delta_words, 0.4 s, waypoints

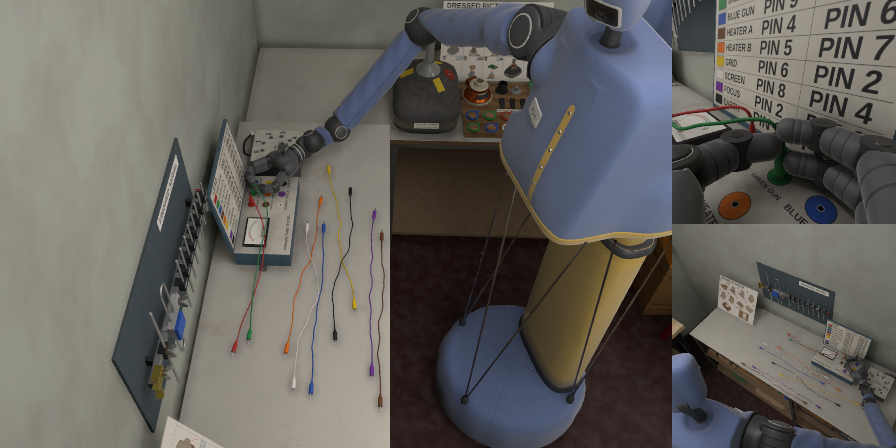R -296 1608 1483, -73 6 -68, -69 2 73, 0, tips 0 -13 160, 15 3 161, -15 11 161. Base. Camera 2503, -1 77 64, 100 2 0

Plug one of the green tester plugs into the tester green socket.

R right 1 down 13 tipaway 0t500522484i500483488m500482489 B500500499
